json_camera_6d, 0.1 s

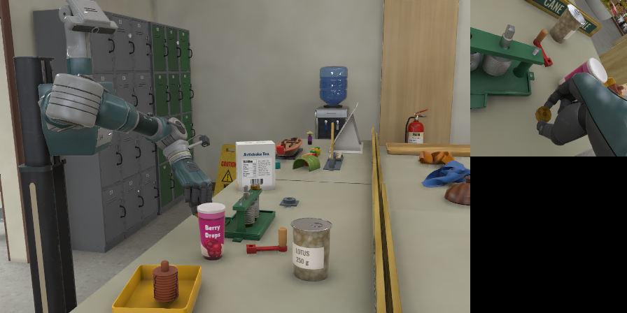R -92 144 1160, 1 99 17, 65 12 -75, 11, tips 15 28 124, 16 63 125, 7 44 68, -10 40 60, -21 39 54. Camera 414, -2 -98 -18
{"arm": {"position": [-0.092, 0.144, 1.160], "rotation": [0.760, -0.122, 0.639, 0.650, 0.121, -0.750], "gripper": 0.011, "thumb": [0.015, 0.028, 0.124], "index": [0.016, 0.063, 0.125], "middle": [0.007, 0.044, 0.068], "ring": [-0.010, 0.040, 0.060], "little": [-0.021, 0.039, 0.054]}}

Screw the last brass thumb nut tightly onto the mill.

{"arm": {"position": [-0.082, 0.129, 1.157], "rotation": [0.648, -0.143, 0.748, 0.761, 0.098, -0.641], "gripper": 0.000, "thumb": [0.017, 0.046, 0.119], "index": [0.018, 0.045, 0.119], "middle": [0.007, 0.044, 0.066], "ring": [-0.010, 0.041, 0.058], "little": [-0.021, 0.040, 0.053]}}
